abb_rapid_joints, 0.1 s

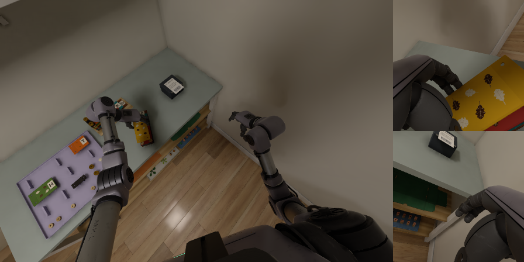R joints -7 17 133 18 -87 5, 409 -301 146, 0 0 -100, 99 15 0, 88, tips 15 -4 125, 25 98 125, 5 99 125, -11 40 66, -27 37 59. L joints 44 4 55 41 -97 -85, 604 208 82, 0 0 -100, -4 100 0, 70, tips 16 -4 124, 24 -90 125, 5 -90 125, -12 -43 56, -28 -40 51. Torso joints 557. Base. Head -17 69. Camera 213 -17 784, 34 -11 -93, -29 -96 0
T_ROB_R: MoveAbsJ [-7.1,17.5,133.1,17.7,-87.2,4.7], vmax, fine, tool0;
T_ROB_R: g_MoveTo 87.7;
T_ROB_R: Set_thumb [14.9,-4.4,124.9];
T_ROB_R: Set_index [25.2,98.1,125.5];
T_ROB_R: Set_middle [5.0,98.5,125.1];
T_ROB_R: Set_ring [-11.3,40.4,66.1];
T_ROB_R: Set_little [-27.0,37.4,59.1];
T_ROB_L: MoveAbsJ [44.4,4.3,54.8,40.6,-97.2,-84.6], vmax, fine, tool0;
T_ROB_L: g_MoveTo 70.4;
T_ROB_L: Set_thumb [15.8,-4.3,124.5];
T_ROB_L: Set_index [24.4,-89.7,125.2];
T_ROB_L: Set_middle [5.0,-89.6,124.9];
T_ROB_L: Set_ring [-11.8,-43.3,55.8];
T_ROB_L: Set_little [-27.8,-40.2,50.7];
Set_torso [557.2];
Set_base [0.0,0.0,0.0];
Set_head [-17.1,68.8];

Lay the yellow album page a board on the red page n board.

T_ROB_R: MoveAbsJ [-7.1,17.5,133.1,17.7,-87.1,4.7], vmax, fine, tool0;
T_ROB_R: g_MoveTo 87.9;
T_ROB_R: Set_thumb [15.1,-4.1,125.0];
T_ROB_R: Set_index [25.6,97.6,125.4];
T_ROB_R: Set_middle [5.0,98.7,125.1];
T_ROB_R: Set_ring [-11.4,40.4,66.2];
T_ROB_R: Set_little [-27.3,37.3,59.2];
T_ROB_L: MoveAbsJ [43.9,4.2,54.6,40.6,-96.7,-84.9], vmax, fine, tool0;
T_ROB_L: g_MoveTo 55.3;
T_ROB_L: Set_thumb [15.8,-19.2,124.5];
T_ROB_L: Set_index [24.4,-83.1,125.5];
T_ROB_L: Set_middle [5.0,-83.2,124.2];
T_ROB_L: Set_ring [-11.7,-43.4,55.8];
T_ROB_L: Set_little [-27.5,-40.3,50.7];
Set_base [0.1,0.0,0.0];
Set_head [-17.0,68.8];
